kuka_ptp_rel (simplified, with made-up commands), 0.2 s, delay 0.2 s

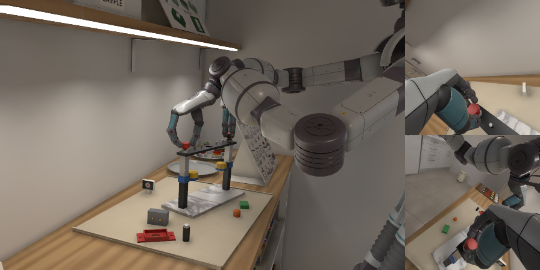R joints 87 31 -78 99 97 -64 -33, 618 77 1069, 0 0 -100, -9 100 0, 27, tips 21 34 153, 34 81 155, 9 82 155. L joints 60 47 -43 110 29 -105 75, 707 321 1068, 0 1 -100, -77 -64 0, 27, tips 21 -34 153, 33 -80 155, 9 -81 154. Torso joints 544. Base. Camera 303 1468 1327, 28 -94 -19, -95 -30 5

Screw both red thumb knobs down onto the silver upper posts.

R: PTP_REL {A1 0.00, A2 0.01, A3 0.00, A4 0.05, A5 -0.02, A6 0.01, A7 0.04}
R: GRIP(8.3)
R: SET_thumb({thumb_x 0.5, thumb_y 5.5, thumb_z -1.2})
R: SET_index({index_x -0.5, index_y -1.9, index_z -0.5})
R: SET_middle({middle_x 0.0, middle_y -1.2, middle_z -0.5})
L: PTP_REL {A1 -0.02, A2 0.03, A3 0.02, A4 0.05, A5 0.01, A6 -0.01, A7 0.02}
L: GRIP(8.9)
L: SET_thumb({thumb_x 0.0, thumb_y -1.5, thumb_z -0.4})
L: SET_index({index_x -0.4, index_y 2.2, index_z -0.7})
L: SET_middle({middle_x 0.1, middle_y 1.7, middle_z -0.3})
